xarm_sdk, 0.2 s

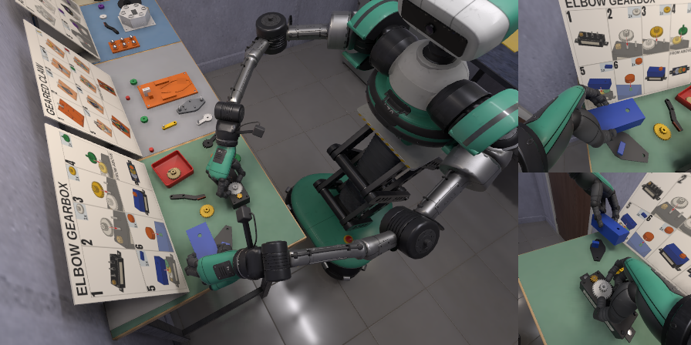R 589 -50 36, -17 31 -93, 87 49 0, 21, tips 17 22 107, 17 70 108, 6 45 63, -10 43 57, -22 41 52. L 733 104 82, 0 -56 -83, -100 0 0, 46, tips 15 -16 124, 24 -77 125, 7 -77 125, -10 -43 55, -22 -42 51. Base. Camera 753 334 795, -28 -45 -85, -88 47 5
right.set_servo_cartesian([588.8, -49.8, 35.9, 179.9, -21.0, 119.3])
right.set_gripper_position(185)
right.move_thumb(17.3, 21.6, 107.0)
right.move_index(17.1, 69.8, 108.0)
right.move_middle(6.5, 45.2, 63.0)
right.move_ring(-10.1, 43.2, 56.6)
right.move_little(-21.5, 41.4, 51.6)
left.set_servo_cartesian([733.0, 103.6, 81.7, 180.0, -33.8, -90.2])
left.set_gripper_position(410)
left.move_thumb(15.5, -15.9, 124.3)
left.move_index(23.9, -77.1, 125.5)
left.move_middle(7.3, -77.2, 125.3)
left.move_ring(-9.8, -42.8, 55.4)
left.move_little(-22.0, -41.6, 50.6)
base.move(0.0, 0.0, 0.0)

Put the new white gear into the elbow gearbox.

right.set_servo_cartesian([588.6, -49.4, 38.5, 179.9, -21.0, 119.3])
right.set_gripper_position(211)
right.move_thumb(17.3, 19.1, 107.0)
right.move_index(17.1, 72.4, 108.0)
right.move_middle(6.5, 45.3, 62.9)
right.move_ring(-10.1, 43.1, 55.8)
right.move_little(-21.4, 41.6, 51.5)
left.set_servo_cartesian([733.1, 103.6, 82.0, 180.0, -33.8, -90.2])
left.set_gripper_position(279)
left.move_thumb(20.4, -62.1, 106.8)
left.move_index(21.6, -53.3, 119.5)
left.move_middle(6.0, -54.3, 117.4)
left.move_ring(-9.9, -43.0, 55.0)
left.move_little(-21.5, -41.2, 50.9)
